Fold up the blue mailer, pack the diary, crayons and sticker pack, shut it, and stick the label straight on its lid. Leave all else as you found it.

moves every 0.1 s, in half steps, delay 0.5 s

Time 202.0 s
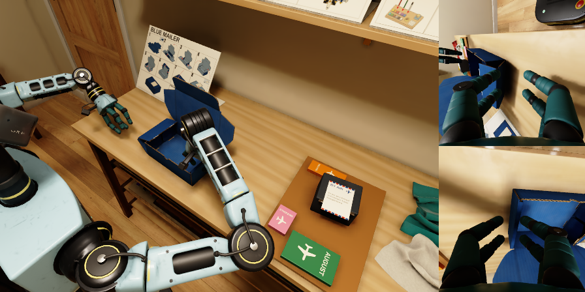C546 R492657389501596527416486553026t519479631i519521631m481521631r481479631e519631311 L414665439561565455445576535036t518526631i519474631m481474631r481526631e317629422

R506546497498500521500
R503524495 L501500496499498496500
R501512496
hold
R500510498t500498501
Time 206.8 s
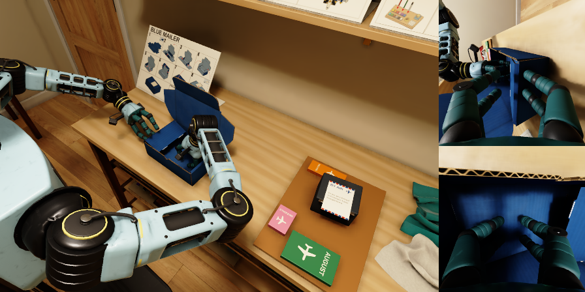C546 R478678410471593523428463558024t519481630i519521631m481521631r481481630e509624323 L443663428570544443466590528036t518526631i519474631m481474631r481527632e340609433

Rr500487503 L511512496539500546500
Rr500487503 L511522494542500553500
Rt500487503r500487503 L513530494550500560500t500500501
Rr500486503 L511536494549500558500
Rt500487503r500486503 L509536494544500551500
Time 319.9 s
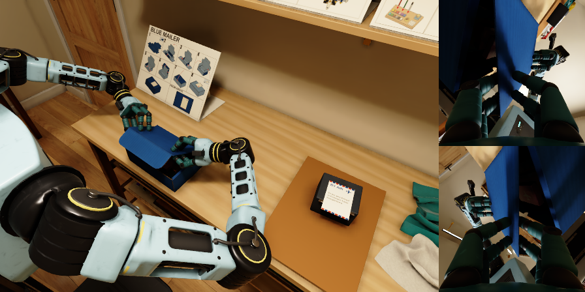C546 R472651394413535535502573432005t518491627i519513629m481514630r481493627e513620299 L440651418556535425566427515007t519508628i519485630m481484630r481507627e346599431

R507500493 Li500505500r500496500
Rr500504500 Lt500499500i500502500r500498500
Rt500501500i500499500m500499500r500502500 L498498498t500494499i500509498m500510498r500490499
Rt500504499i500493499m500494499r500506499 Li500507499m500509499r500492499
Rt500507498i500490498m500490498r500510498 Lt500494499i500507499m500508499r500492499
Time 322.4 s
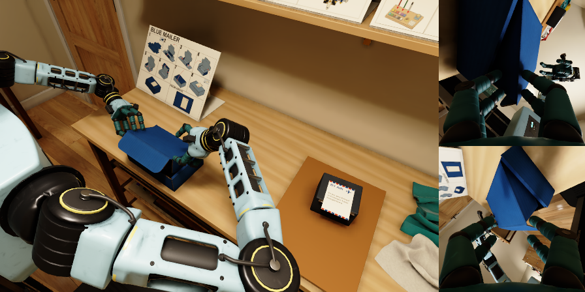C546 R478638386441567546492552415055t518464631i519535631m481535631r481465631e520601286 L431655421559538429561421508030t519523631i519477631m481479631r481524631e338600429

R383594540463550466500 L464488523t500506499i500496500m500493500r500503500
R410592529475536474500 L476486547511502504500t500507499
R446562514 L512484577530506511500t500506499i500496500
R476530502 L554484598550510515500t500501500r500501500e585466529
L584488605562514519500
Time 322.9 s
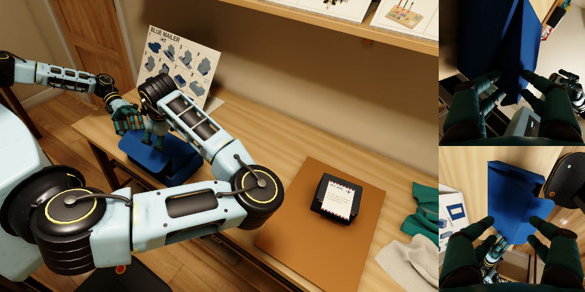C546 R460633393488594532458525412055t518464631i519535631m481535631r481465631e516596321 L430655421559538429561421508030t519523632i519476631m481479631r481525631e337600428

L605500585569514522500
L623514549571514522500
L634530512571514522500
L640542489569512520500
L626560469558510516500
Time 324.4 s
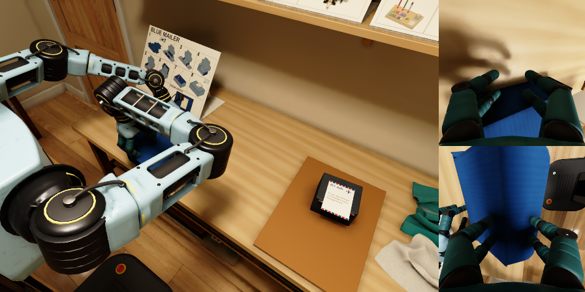C546 R443648399511598515441518421055t518464631i519536631m481535631r481465631e498599345 L466672438534591474572458446040t519528631i519472631m481472631r481528631e381593429

R502500498
hold
Ri500500501
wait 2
R501508494500502500500 L500498488
R502514489502504498500 L498498480500502502500
R505518493507504495500 L499498482
R506518499512502490500i500499499 L500498488
R507518505516500487500
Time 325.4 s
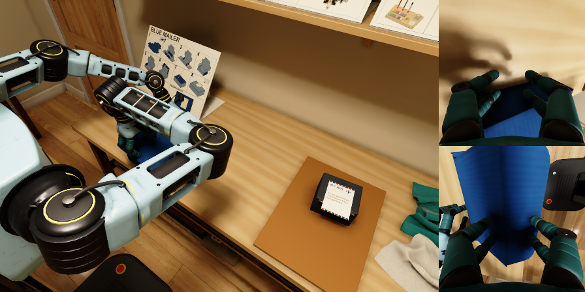C546 R443648399511598515441518421056t518464631i519536632m481535631r481465631e498599345 L467673438534591475572458445040t519528631i519472631m481472631r481528631e381593429

R510516510518500485500
R510512512520500484500
R510508512520500486500
R510506512518500487500
R510506512516500489500i500498500m500498500
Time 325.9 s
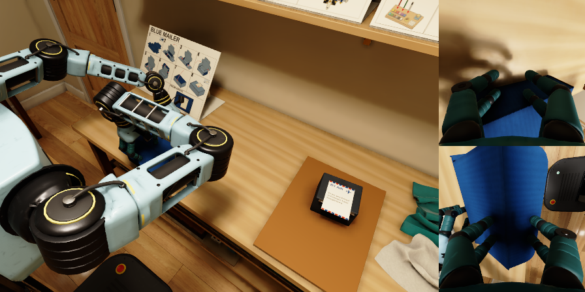C546 R444651399514597519440524423056t518464631i519536631m481536631r481465631e499600345 L467672435533591474572458445040t519528631i519472631m481472631r481528631e381592429

R510506512511500492500i500497500
R508508509m500497500
R507506507m500496500
Ri500496500
R502502502
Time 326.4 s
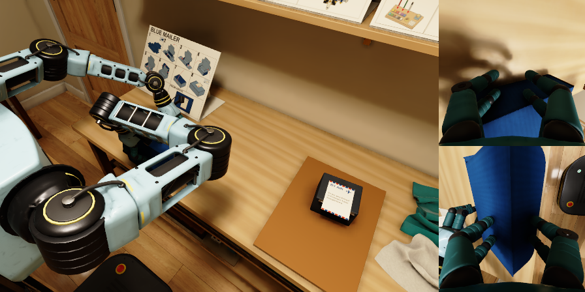C546 R446654402524592531444539427057t518464631i519537631m481537631r481465631e498599345 L467672435533591474572458445040t519528631i519472631m481472631r481528631e381592429

Rm500495500 Lm500500501
Ri500496500
Lm500501501r500501501
Ri500496500
R502504502502500500500m500495500 Lm500501500
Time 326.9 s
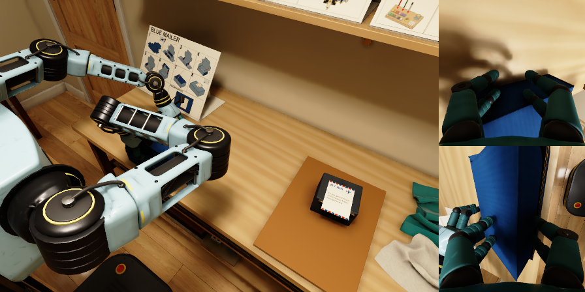C546 R448655403526590534445543428057t518464631i519537631m481537631r481465631e498599345 L467672435533591474572458445040t519528631i519472631m481472631r481528631e381592429

R503510504502498500500
R500516502
R498518498 Lm500501499
R497516494
R494514491 Lr500500499
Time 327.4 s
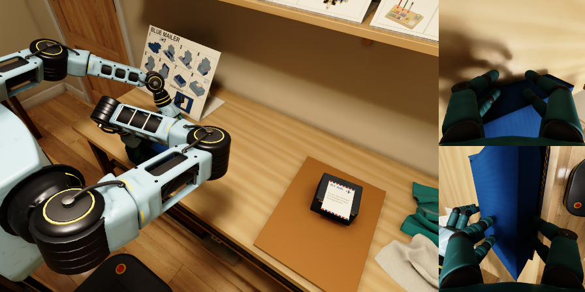C546 R448655403526590534445543428056t518464631i519536631m481536631r481465631e498600345 L467672435533591474572458445040t519528631i519472631m481472632r481528632e381592429

R495510493489500508500
R497504494475500519500
R497504492466502526500m500498500
R494510489464502527500
R492516487468500524500i500501500m500499500 Lr500499500
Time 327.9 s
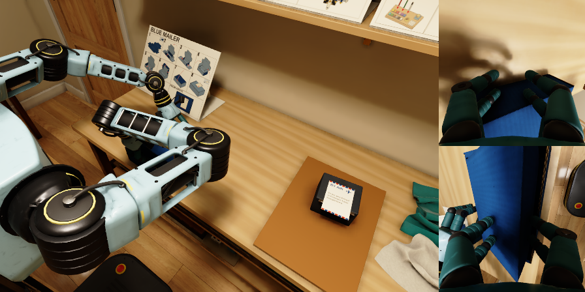C546 R447658403526590535446543428055t518464631i519535631m481535631r481465631e498601345 L467672435533591474572458445040t519528631i519472631m481472631r481528632e381592429

R492518489471500521500i500502500m500502500r500501500
R495518493480500516500
R497518494i500502500
R497516494t500501500m500502500r500502500
R499516496m500501500r500503500
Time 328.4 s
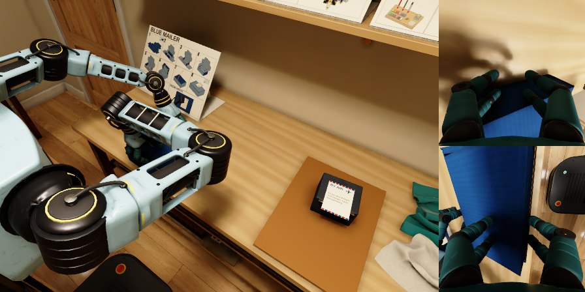C546 R446659402515597520441525423053t518464631i519533631m481533631r481464631e498602344 L467673435533591474572458445040t519528631i519472631m481472631r481528631e381592429

R499512496 L501492504
R500510498t501501500 L504484511500498500500m500499500
R500496498t500501500 L498458521r500501500
R499480496e505484503 L485430527e483462507
R511452494r500503499 L457404534
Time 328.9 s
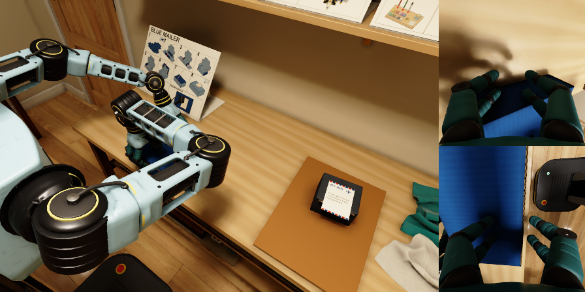C546 R445663400505600507440509421055t518464631i519535631m481535631r481463631e497605344 L467672435533591474572458445040t519528631i519472631m481472631r481528631e381592429

R525428489t500499500r500501500 L433392536
R525436489t500499500r500499500 L438412528
R515460491 L460448513
hold
hold
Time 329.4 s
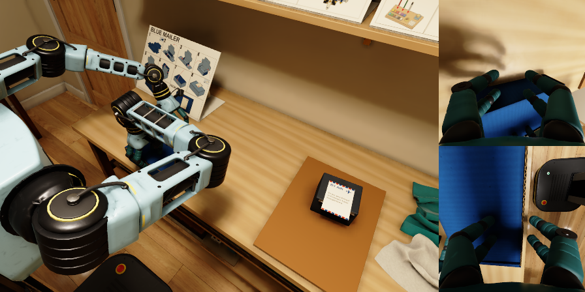C546 R445663400505600507440509421055t519465631i519535631m481535631r481465631e497605344 L466665439533591475573458445040t519528631i519472631m481472631r481528631e380590429

hold
hold
R500496498 L497496496
R500486498e500490500 L500486498e504488499
R500472498e500474500 L500470498e504472499
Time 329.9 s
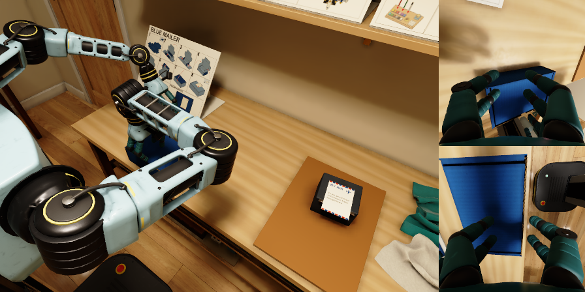C546 R449654399505600507440509421055t518464631i519535631m481535631r481465631e501600343 L457652444534591475573458445040t519528631i519472631m481472631r481528631e369581432

R500454498e500458500 L500452498e504458499
R499440496e500448500 L499438496e502448500
R499436496e500442500 L499436496e502446500
R499438496e500442500 L500438498e504444499
R502442498e500442500 L500442498e504446499
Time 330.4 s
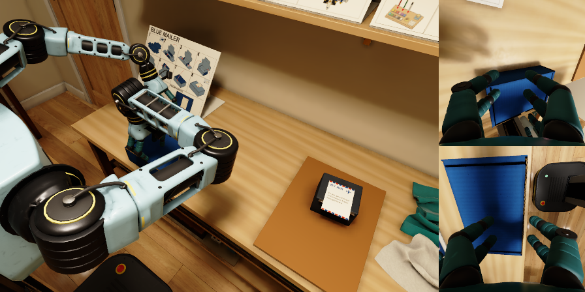C546 R449652399505600507440508421055t518464631i519535631m481535631r481465631e501599343 L457651444533591474573458445040t519528631i519472631m481472631r481528631e369580432

R502442498e500442500 L500442498e504444499
R500442498e500442500 L499442496e504444499
R500442498e500444500 L499442496e504444499
R499450496e500448500 L499450496e506450499
R500464498e500458498 L500464498e506460499
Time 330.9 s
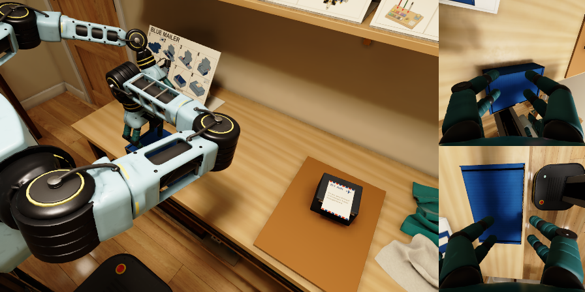C546 R449641399505600507440509421055t518464631i519535631m481535631r481465631e501589343 L457640444533591474573458445040t519528631i519472631m481472631r481528631e369570432

L500480498
R500492498
hold
hold
hold
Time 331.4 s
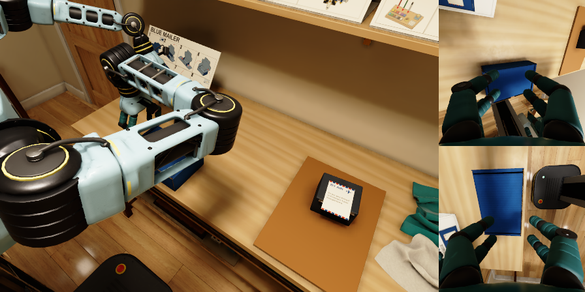C546 R449629399505600507440509421055t518464631i519535631m481535631r481465631e501577343 L457627444533591475573458445040t519528631i519472631m481472631r481528631e369558432

R504500499502500502500
R514508508505502507500
R532518519511508514500
R557530532520514523500
R589542541529518527500
R626550544541522527500
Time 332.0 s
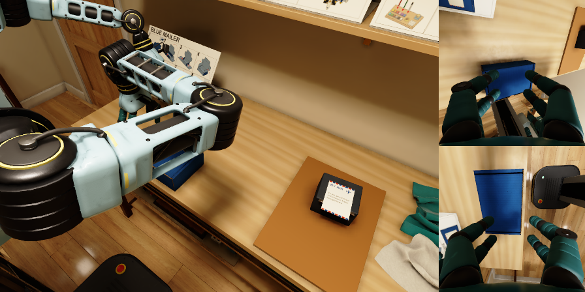C546 R449627399505600506440508421055t518464631i519535631m481535631r481465631e501574343 L457626444533591474573458445040t519528631i519472631m481472631r481528631e369555432

R668556539551526523500e562530373
R711556521562528515500e560524349
R750548491567528502500e552512328
R781538449570528483500
R805528398565526464500
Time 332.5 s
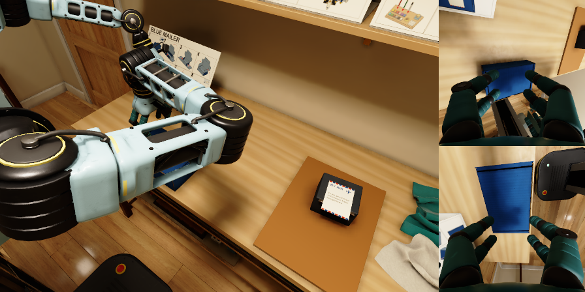C546 R457632404495599516434509426055t518464631i519536631m481535631r481465631e506577335 L457626444533591474573458445040t519528631i519472631m481472631r481528631e369555432

R813518344555520445500
R804506292540514430500
R773488259525506422500
R727470247510496421500
R676452259499488425500
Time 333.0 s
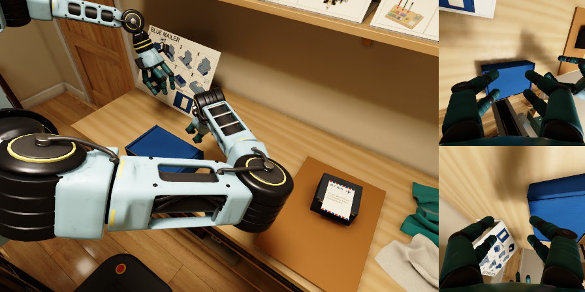C546 R500643409493583555420529447056t518464631i519536631m481535631r481465631e518582304 L457626444533591474573458445040t519528631i519472631m481472631r481528631e369555432

R628442288493484436500
R587442330489484449500
R553452377489486463500
R527468424492490477500
R511482461
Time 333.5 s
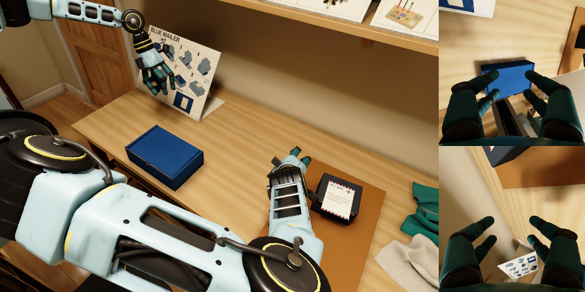C546 R561644369531559575441574467056t518464631i519536631m481535631r481465631e515571268 L457626444533591474573458445040t519528631i519472631m481472631r481528631e369555432

hold
hold
hold
hold
hold
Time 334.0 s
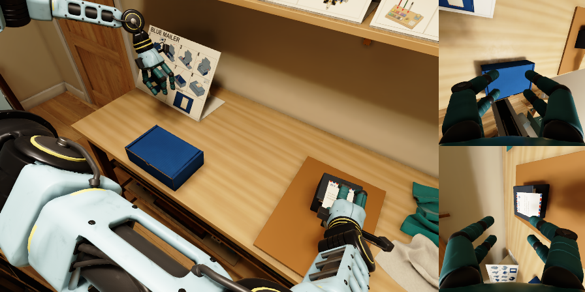C546 R579634336542550576472586458056t518464631i519536631m481535631r481465631e510558256 L457626444533591474573458445040t519528631i519472631m481472631r481528631e369555432

hold
R494498501
R492498501
hold
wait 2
R496522501t500507500i500493500m500493500r500507500 L488496492499478506500t500493500i500507500m500507500r500493500
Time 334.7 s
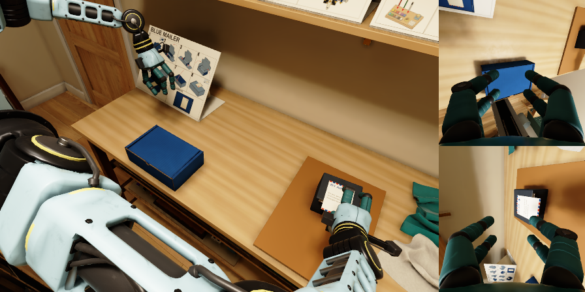C546 R581633333542550576475587456056t518464631i519536631m481535631r481465631e509557255 L457626444533591475573458445040t519528631i519472631m481472631r481528631e369555432

R496548501t500503500i500495500m500495500r500505500 L479496487498456513500t500488500i500512500m500512500r500489500
R498568500t500512497i500481496m500481496r500519496 L472504483497436519500t500488500i500512500r500489500
R498576498t500505500i500495500m500495500r500505500 L470512479498428521500t500498499i500504499m500504499r500497499
R498578498500502498500t500504500i500496500m500496500r500504500 L468520479496426523500t500489496i500517494m500517494r500483494
R496578501t500501501i500498501m500498501r500502501 L468522479496424523500t500497499i500504499m500504499r500496499
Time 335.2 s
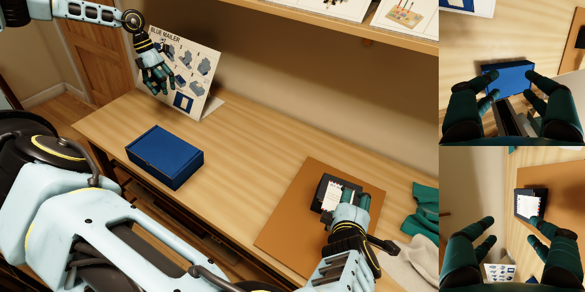C546 R580633333542550576475587456055t518464631i519536631m481535631r481465631e509557255 L457626444533591475573458446040t519528631i519472631m481472631r481528631e369555432

R498576502t500512497i500482495m500482495r500518495 L466524480496424525500t500489496i500517493m500516494r500484494
R499572504t500502501i500500501m500501501r500499501 L468524479496424525500t500502503i500496503m500496503r500503503e511488496
R499550504t500499501m500505501r500495501 L468524479496424525500t500497499i500506498m500506498r500494498e512500498
R498526502 L468524479496422523500t500505502i500493503m500494503r500507503e518504499
L468524479498422523500t500503502i500494503m500495503r500505503e516508499
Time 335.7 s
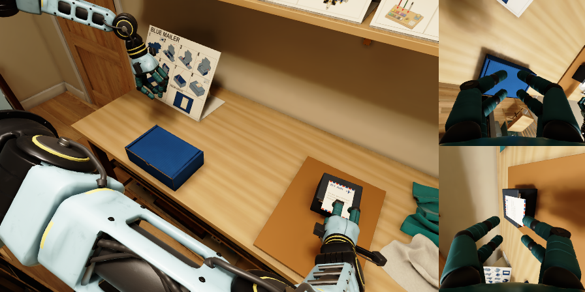C546 R580646333542550576475587457035t518474631i519524630m481524630r481476630e512565260 L452627441530594487593468481015t519516630i519485630m481485630r481516630e366548432

Ri500502500 L468524479498422523500t500504502i500493503m500494503r500506503e522506498
L468526479498424525500e528508497
L470524481496428523500e526510497
L479518487497448517500m500499500e518512499
hold
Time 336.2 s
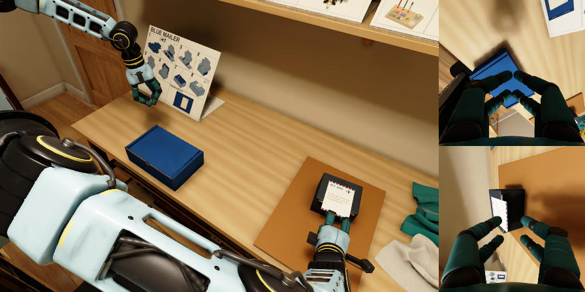C546 R580659334543550576476587457030t518476631i519523631m481523631r481477631e514574265 L445633437516599498591486540004t519512629i519492629m481491629r481510629e367545431

L493502497
hold
R496498499
hold
R504502509
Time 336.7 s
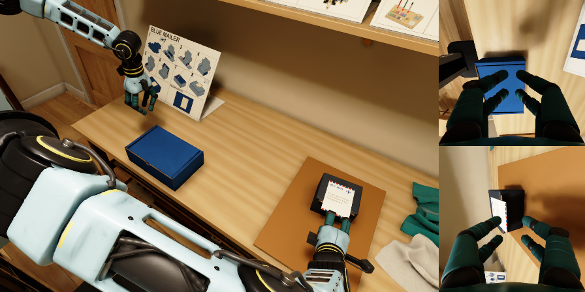C546 R581659334543550575476587457032t518476631i519524631m481524631r481476631e514574265 L440638433502600500564499577012t519514631i519486631m481487631r481514631e371546431

R518508529500498500500
R526508544
R528506552500498500500
R523502547
R516498534
R508498519
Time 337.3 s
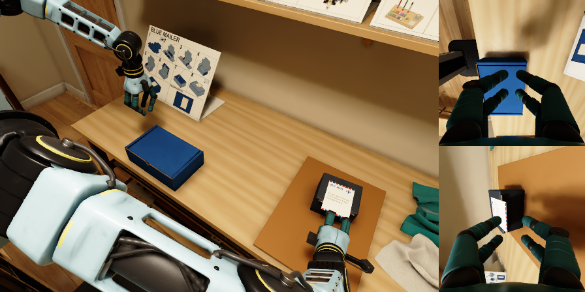C546 R581659335543550575476587457032t518476631i519524631m481524631r481476631e514575266 L439638433500600500561500579012t519514631i519486631m481486631r481514631e372547431

hold
R498498502
hold
hold
hold
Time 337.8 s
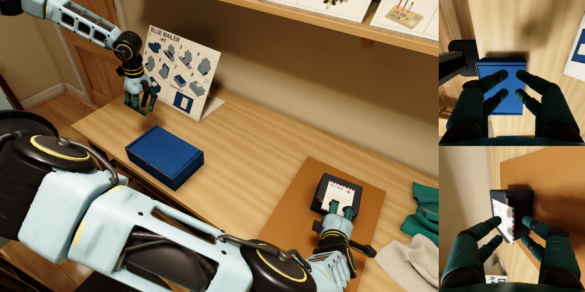C546 R586661344541550576476587456032t518476631i519524631m481524631r481476631e515580274 L439638433500600500561500579012t519514631i519486631m481486631r481514631e372547431

Rt500505500i500495500m500495500r500504500
hold
Rt500505500i500495500r500504500
Rt500505500i500495500m500495500r500504500
Rt500505500i500495500m500495500r500504500
Rt500505500i500495500r500504500
Rt500505500i500495500m500495500r500504500
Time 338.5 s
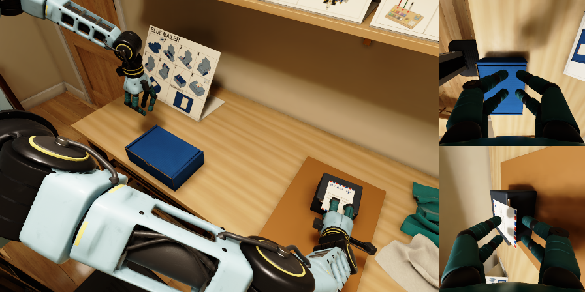C546 R587661345542550576476587456030t518477631i519523631m481523631r481477631e516581275 L439638433500600500561500579012t519514631i519486631m481486631r481514631e371547431

Rt500505500i500495500m500495500r500504500
Rt500505500i500495500r500504500
Rt500505500i500495500m500495500r500504500
Rt500505500i500495500m500495500r500504500
Rt500504500i500495500m500495500r500504500
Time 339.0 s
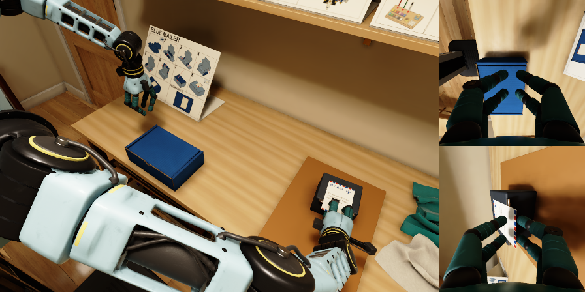C546 R587661345542550576476587456015t518485631i519516631m481516631r481482631e516581275 L439638433500600500561500579012t519514631i519486631m481486631r481514631e371547431

Rt500501500i500495500m500495500r500504500
Rt500500499i500498499r500504500
Rm500500499r500505500
Rt500507497i500493497m500494497r500505498
Rt500512495i500484492m500485492r500512493
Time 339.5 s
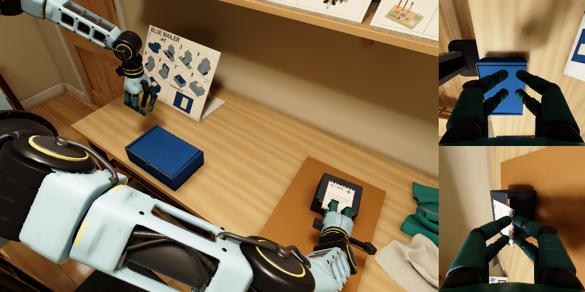C546 R587661345542550576476587456000t518493631i519509631m481509631r481488631e516581275 L439638433500600500561500579012t519514631i519486631m481486631r481514631e371547431

Rt500517492i500476487m500476487r500520488
Rt500517491i500476486m500476486r500521488
R495496497r500520489
R495494495t500516492i500477487m500478487
R492490491
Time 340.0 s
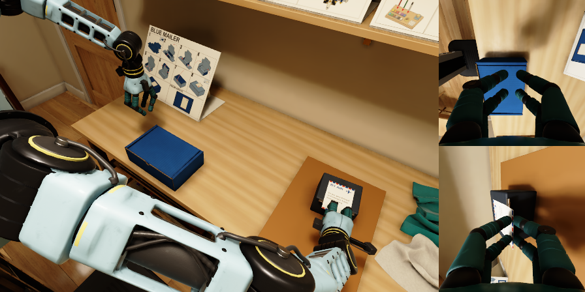C546 R587661345542550576476587456000t518493631i519508631m481507631r481492631e516581275 L439638433500600500561500579012t519514631i519486631m481486631r481514631e372547431

R489486486
R486478480
R484468479
R484448477
R483428475
